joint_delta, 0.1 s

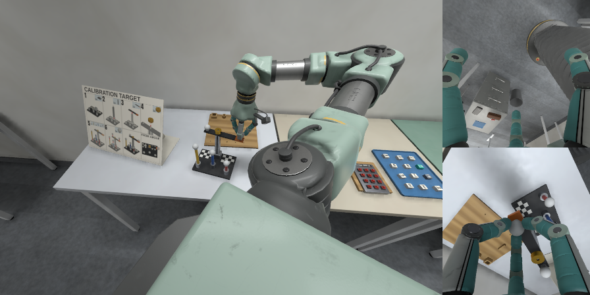R joints 69 107 -75 125 -118 98 124, 242 -516 197, 0 0 -100, 71 70 0, 18, tips 0 -17 146, 15 9 147, -15 9 146. L joints 123 56 -86 117 -111 139 -76, 360 273 430, 0 0 -100, 0 -100 0, 142, tips 0 82 147, 71 -41 147, -71 -41 147. Torso joints 414. Base. Head -59 48. Camera 64 -69 647, 34 -57 -75, -86 -52 0

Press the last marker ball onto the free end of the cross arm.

R498499486499499482508485t500516492i480486487m518489489 B500500500
